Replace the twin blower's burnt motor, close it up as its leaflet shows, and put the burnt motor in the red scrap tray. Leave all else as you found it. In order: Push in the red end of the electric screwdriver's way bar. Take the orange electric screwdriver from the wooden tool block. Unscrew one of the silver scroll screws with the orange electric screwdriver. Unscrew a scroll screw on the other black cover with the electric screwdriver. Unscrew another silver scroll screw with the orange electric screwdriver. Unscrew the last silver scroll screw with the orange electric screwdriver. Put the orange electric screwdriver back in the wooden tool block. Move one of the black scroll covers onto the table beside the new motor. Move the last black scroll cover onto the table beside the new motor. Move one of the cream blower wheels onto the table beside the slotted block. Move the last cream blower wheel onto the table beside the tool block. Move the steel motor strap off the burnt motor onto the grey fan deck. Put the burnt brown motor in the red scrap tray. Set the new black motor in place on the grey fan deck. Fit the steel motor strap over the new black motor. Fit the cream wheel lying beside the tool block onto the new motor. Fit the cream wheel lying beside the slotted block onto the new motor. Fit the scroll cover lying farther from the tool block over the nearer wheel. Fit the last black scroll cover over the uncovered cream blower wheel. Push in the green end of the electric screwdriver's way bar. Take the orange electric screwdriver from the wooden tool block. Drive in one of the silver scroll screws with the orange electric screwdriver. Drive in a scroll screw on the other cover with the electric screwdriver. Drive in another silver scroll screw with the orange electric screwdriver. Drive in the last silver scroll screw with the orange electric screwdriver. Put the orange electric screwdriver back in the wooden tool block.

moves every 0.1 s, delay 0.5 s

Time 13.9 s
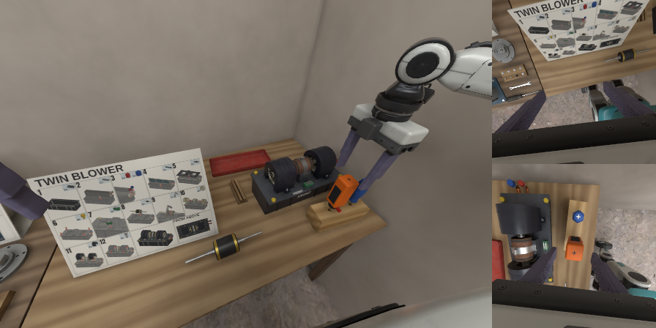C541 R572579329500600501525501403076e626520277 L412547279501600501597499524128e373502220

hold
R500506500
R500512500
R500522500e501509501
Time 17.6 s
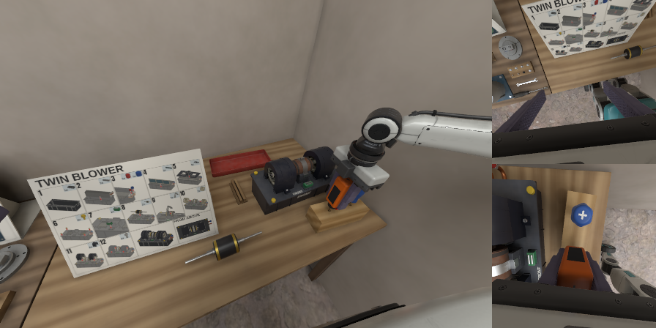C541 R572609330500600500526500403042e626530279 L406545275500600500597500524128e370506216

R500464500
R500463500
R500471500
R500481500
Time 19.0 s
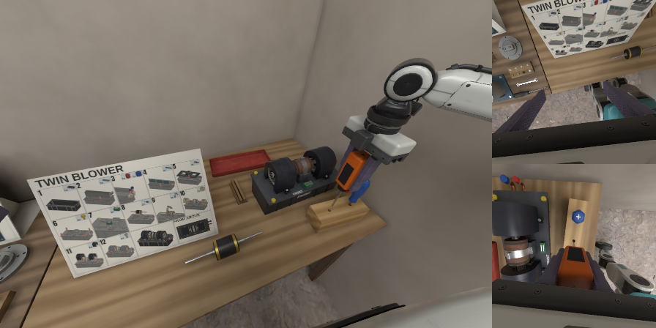C542 R572587330500600500526500403042e626526278 L406545275500600500597500524128e370506216

R500459500
R500469500e495487502
R500481500
R500491500
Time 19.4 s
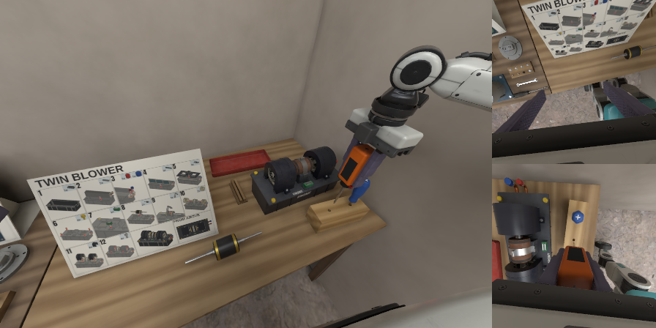C542 R572580330500600500526500403042e626525278 L406545275500600500597500524128e370506215

hold
hold
B501500502
B508500512
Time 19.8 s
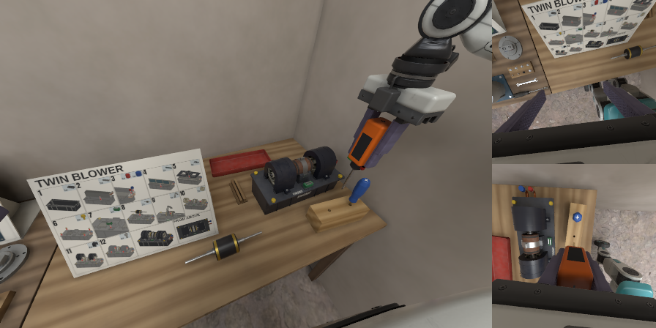C542 R572563330500600500526500403042e624519280 L406545275500600500597500524128e370506216

B518500527
B527501540
R498500503 L498501502 B527501540
B519501528
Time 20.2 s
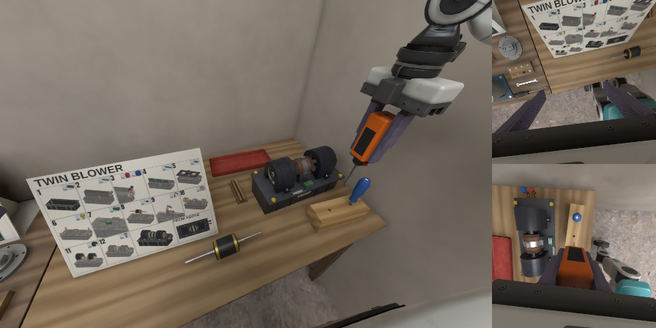C542 R572561330500600500526500403042e623518280 L406545275500600500597500524128e370506216

hold
R502497496
R502498497 L502499498
hold
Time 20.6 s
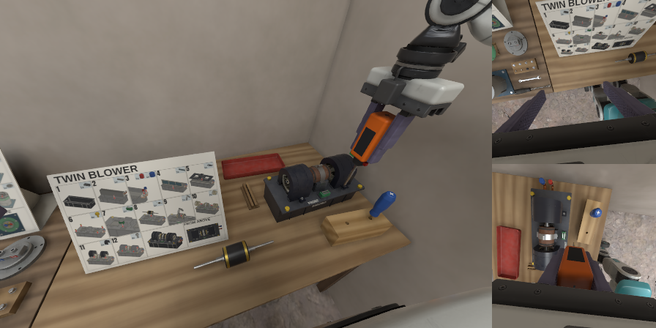C542 R572561330500600500526500403042e625518276 L406545275500600500597500524128e371506216

hold
hold
hold
hold
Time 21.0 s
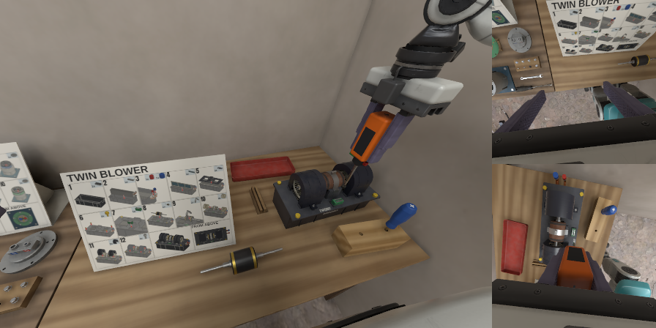C541 R572561330500600500526500403042e623518281 L406544275500600500597500524128e370506216

hold
R504498502
R511496504
R521494508
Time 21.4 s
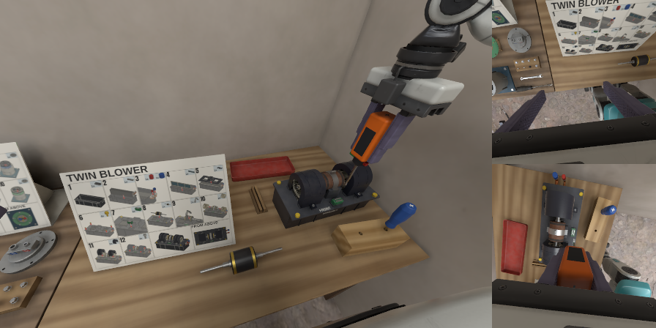C542 R572561330500600500526500403042e623518280 L406545275500600500597500524128e371506216

R529493511
R537491514
R541490516
R536494515
R528499511
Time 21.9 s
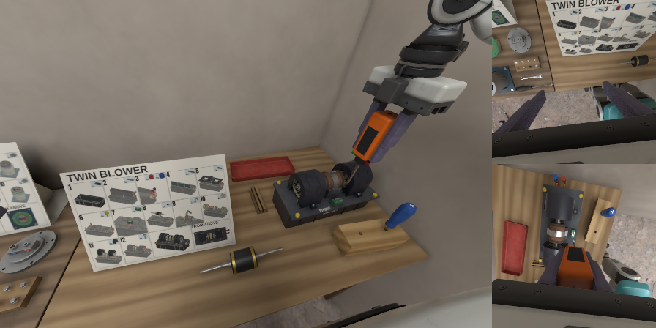C542 R575560330500600500526500403042e624518280 L406545275500600500597500524128e371506216

R515504506
R505506502
R501504500
hold
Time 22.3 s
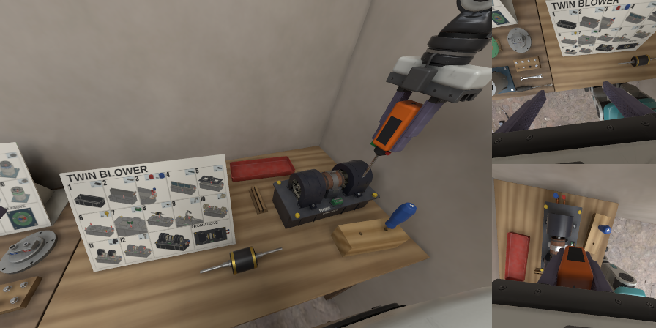C542 R590557336499600499526500403042e625520278 L406545275500600500597500524128e370506216

hold
hold
R500504500
R500510500
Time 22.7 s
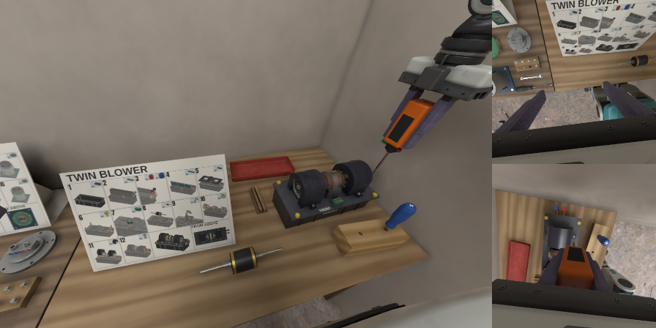C542 R598559339500600500526500403042e626522277 L406545275500600500597500524128e370506216

R500521500
R500529500
R500531499
R500528500
R500524500
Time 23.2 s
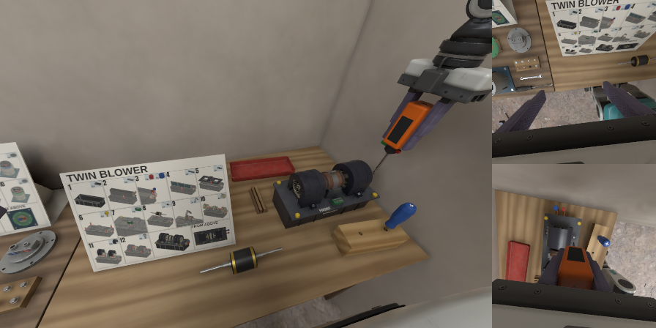C542 R598560339500600500526500403042e626522277 L406545275500600500597500524128e371506216

R500520499
R500516499
R500511500
R500508500
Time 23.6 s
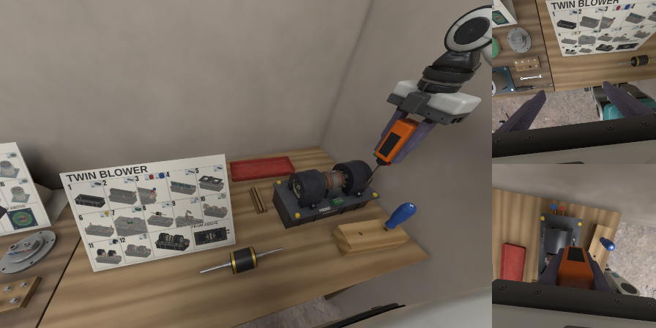C542 R598572339500600500526500403042e628527274 L406545275500600500597500524128e370506216

R500507500
R500508500
hold
hold
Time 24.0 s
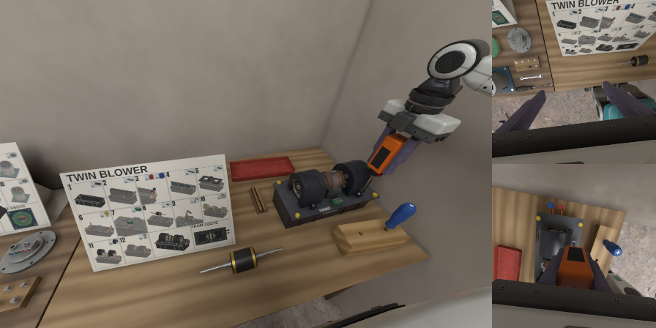C542 R598582339500600500526500403042e629530273 L406545275500600500597500524128e370506216

R501507501
hold
hold
R500507500
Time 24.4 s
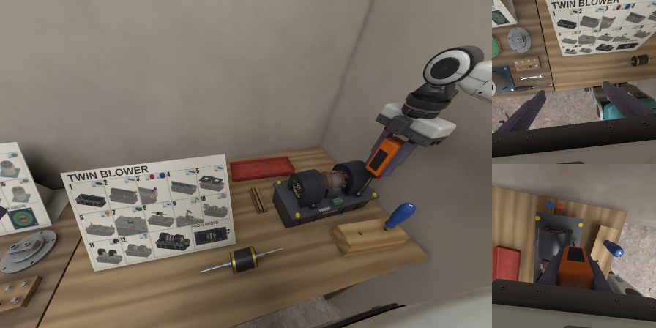C541 R598583340501600500526500403042e630530273 L406545275500600500597500524128e371506216

hold
R501507500
hold
R501507501
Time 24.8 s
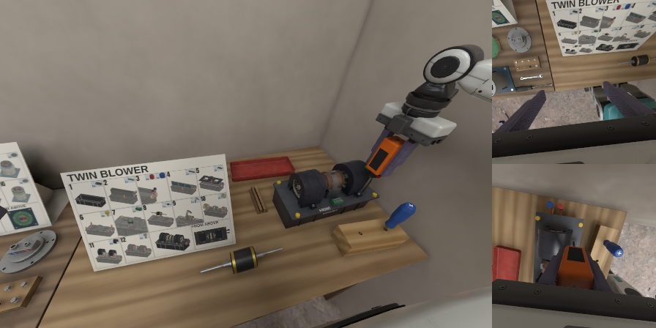C541 R598582340501600500526499403042e630530274 L406545275500600500597500524128e371506216

hold
R500507500
hold
R501507500
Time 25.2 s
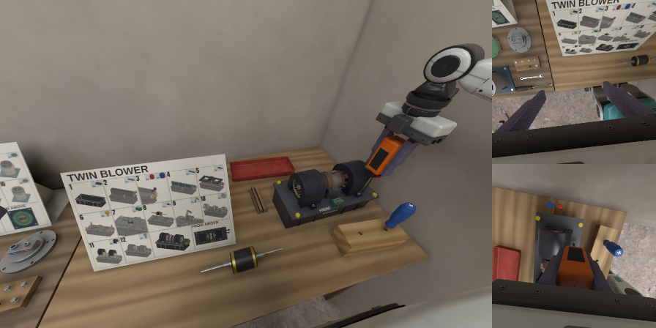C541 R598582340501600500526500403042e630530274 L406545275500600500597500524128e371506216

Re501499497
hold
hold
R500508501
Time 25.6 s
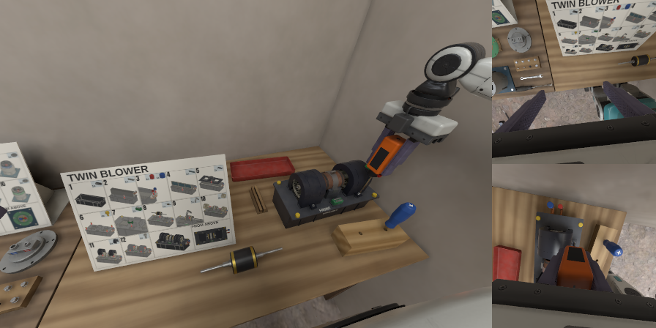C541 R598582340501600500526500403042e630530274 L406545275500600500597500524128e371506216

R501508501
hold
hold
hold
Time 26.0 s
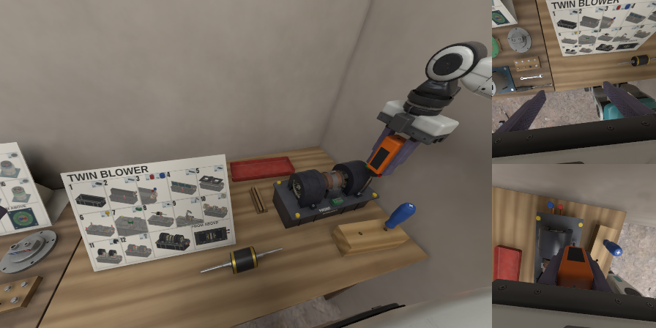C541 R598581340501600500526500403042e630529273 L406545275500600500597500524128e371506216

hold
hold
hold
hold
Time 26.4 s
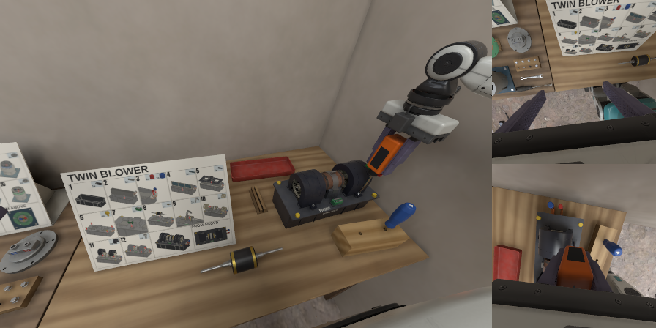C541 R598581340501600500526500403042e629529273 L406545275500600500597500524128e371506216

hold
R501503500
R500496500
R497486498
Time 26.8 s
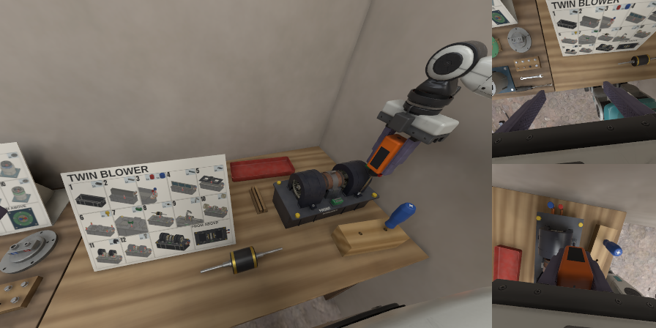C541 R598581340501600500526500403042e630529273 L406545275500600500597500524128e371506216

R491477495
R477482488
R464492481
R456498480
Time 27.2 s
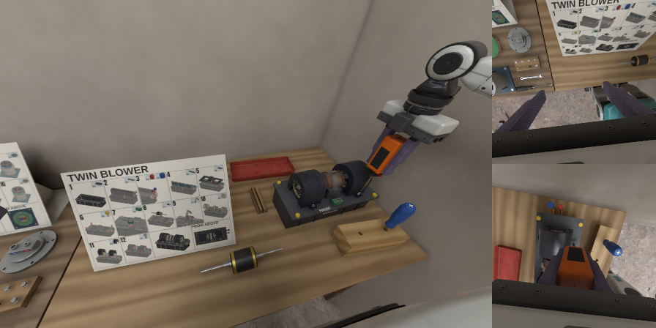C541 R598581340500600500526500403042e629529273 L406545275500600500597500524128e371506216

R452498482e492487511
R450499486
R450500491
R453502495
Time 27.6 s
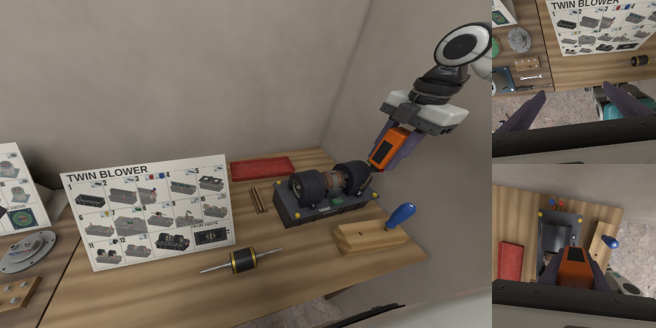C541 R593575337500600500526500403042e629527274 L406545275500600500597500524128e371506216

R458505497
R473512499
R489518500e497500504
R498517500
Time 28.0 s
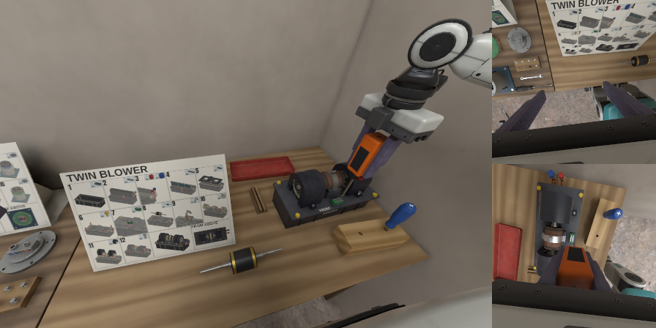C542 R573574329501600500526500403042e625522279 L406545275500600500597500524128e371506216

R500513500
R500510500
R500508500
hold
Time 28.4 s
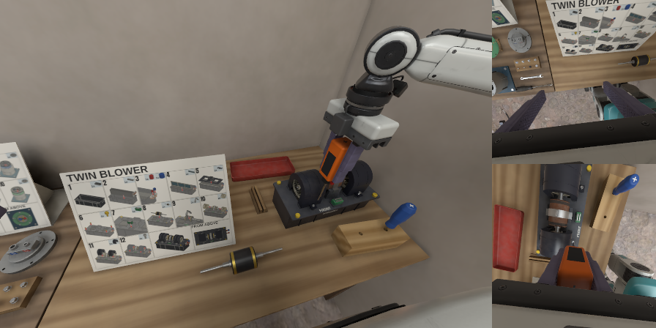C542 R556577328501600500526499403042e618518288 L406545275500600500597500524128e371506216

hold
hold
hold
hold
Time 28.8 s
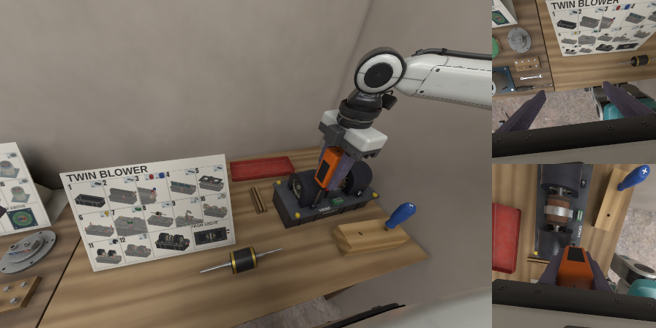C541 R555583328500600500526500403042e618519288 L406545275500600500597500524128e371506216

R501508501
hold
R500508500
R500508500
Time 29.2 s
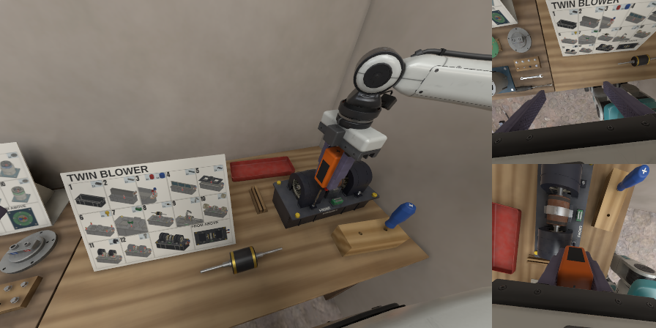C541 R555582328501600500526500403042e618519288 L406545275500600500597500524128e371506216

hold
R501508501
hold
R501508500
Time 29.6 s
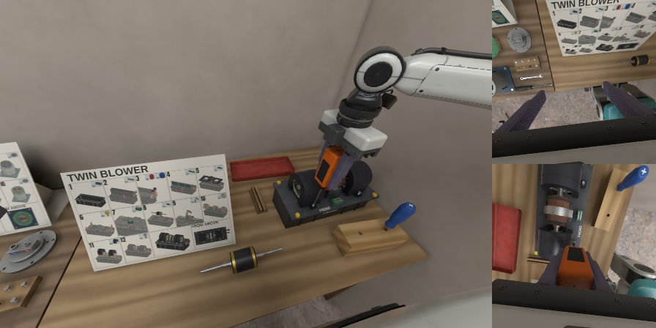C541 R555582328501600500526500403042e618519288 L406545275500600500597500524128e371506216

hold
R501508501
hold
hold
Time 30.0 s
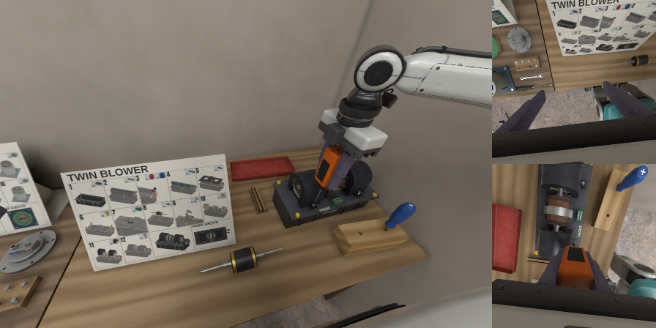C541 R555582328501600500526500403042e618518289 L406545275500600500597500524128e371506216

R500508500
hold
hold
hold
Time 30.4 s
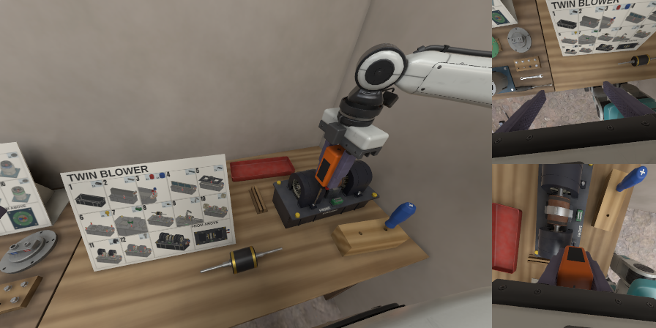C541 R555581328501600500526500403042e618518288 L406545275500600500597500524128e371506216

hold
hold
hold
hold
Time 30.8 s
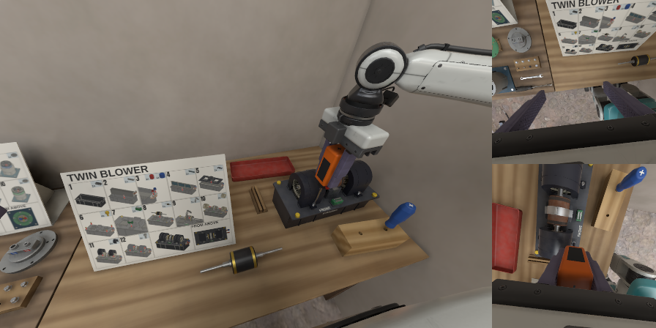C541 R555581328501600500526500403042e618518288 L406545275500600500597500524128e371506216

hold
hold
R501503500
R500496500
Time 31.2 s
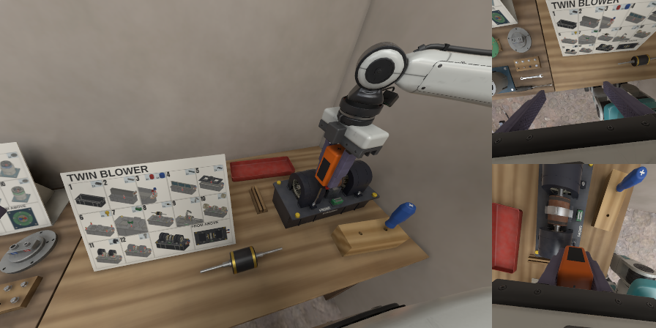C541 R555581328501600500526500403042e618518288 L406545275500600500597500524128e371506216

R497486498
R490478495
R475483491
R463493492e477482517
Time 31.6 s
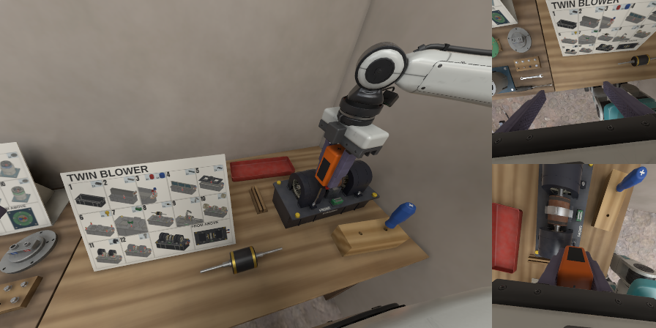C541 R555581328501600500526500403042e618518288 L406545275500600500597500524128e371506216

R465499511e472484521
R474499533e470490522
R482500546e471496521
R487500550e472499519
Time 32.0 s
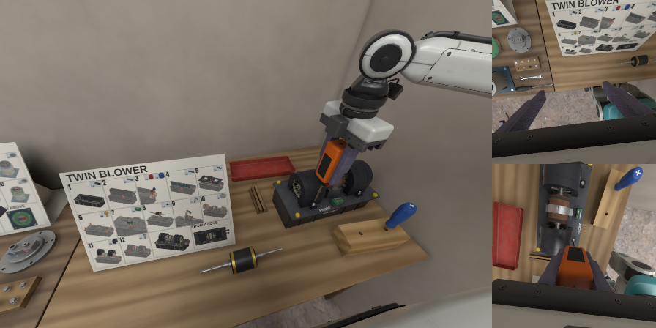C542 R553576327500600500526500403042e617516288 L406544275500600500597500524128e370506216

R494499549e475500516
R504499544
R523500529
R536503514
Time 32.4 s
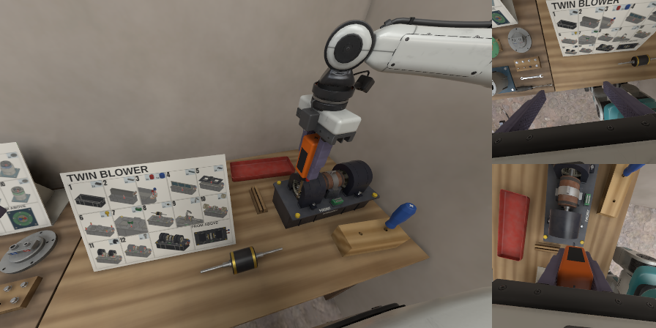C541 R539574332501600499526499403042e605510298 L406545275500600500597500524128e371506216

R530510505
R514518501
R504518500
R501514500
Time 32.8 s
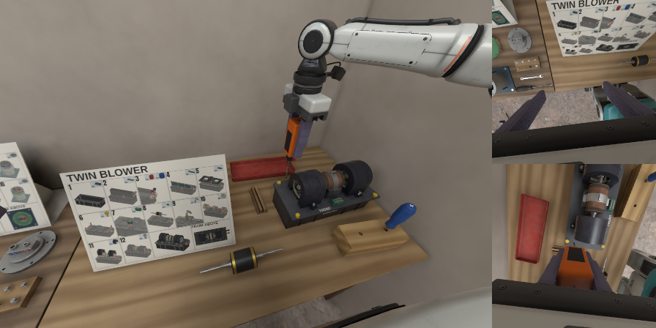C542 R537574352500600499526499403042e594511305 L406545275500600500597500524128e371506216

R500510500
R500508500e500500500
R500508500
hold
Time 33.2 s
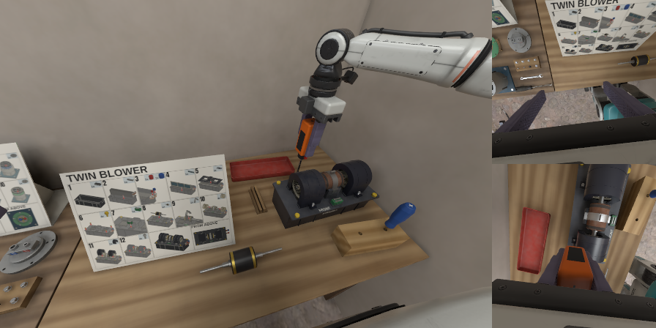C541 R547579356500600500526500403042e600515303 L406545275500600500597500524128e370506216

hold
R501507500
R500507500
hold
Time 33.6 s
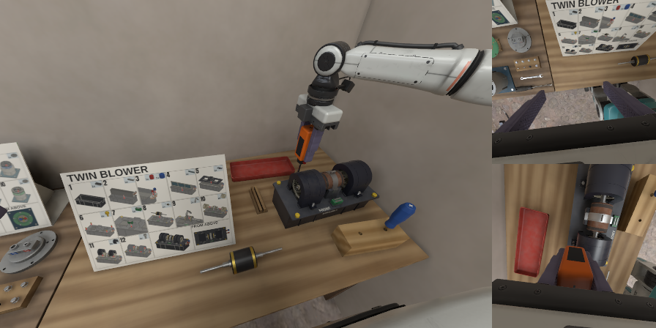C541 R548583356500600500526500403042e601516303 L406545275500600500597500524128e370506216

R500507500
hold
R501507501
hold
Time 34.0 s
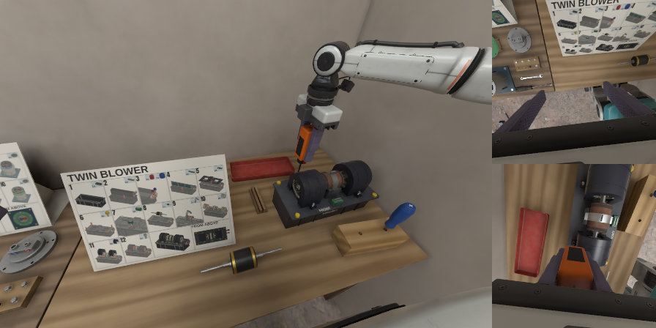C541 R548583356501600500526500403042e601515303 L406545275500600500597500524128e371506216

R500507500
R500507500
hold
R501507500
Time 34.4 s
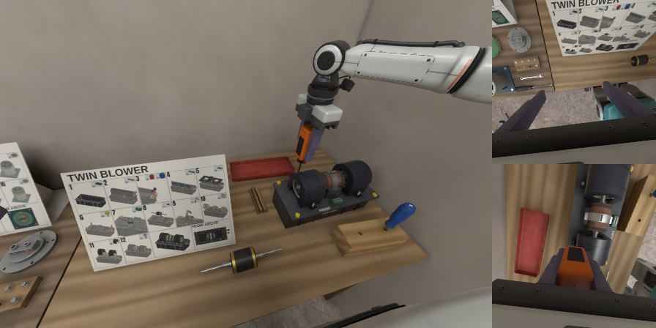C541 R548582356501600500526500403042e600515303 L406545275500600500597500524128e371506216

R501507500
hold
R500507501
hold
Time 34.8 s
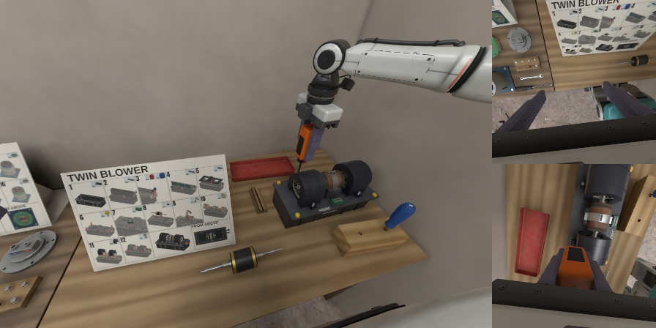C541 R548582356501600500526500403042e600515303 L406545275500600500597500524128e371506216

hold
R501508500
hold
hold
